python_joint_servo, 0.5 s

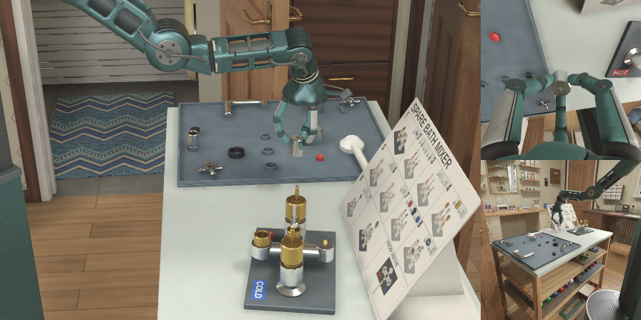R joints 40 42 52 27 -74 130, 519 -312 139, -13 4 -99, -98 -15 12, 29, tips 0 -23 152, 19 11 152, -21 12 152. Torso joints 811. Base. Camera -717 -1299 956, 64 60 -48, 68 -73 -1
arm.servo_j([0.693, 0.733, 0.900, 0.471, -1.289, 2.269])
arm.gripper.move(0.029)
arm.move_thumb(0.000, -0.023, 0.152)
arm.move_index(0.019, 0.011, 0.152)
arm.move_middle(-0.021, 0.012, 0.152)
torso.move(0.811)
base.move(0.000, 0.000, 0.000)

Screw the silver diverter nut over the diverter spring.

arm.servo_j([0.924, 0.782, 0.939, 0.547, -1.469, 2.084])
arm.gripper.move(0.014)
arm.move_thumb(0.000, -0.013, 0.148)
arm.move_index(0.007, 0.004, 0.146)
arm.move_middle(-0.009, 0.006, 0.147)
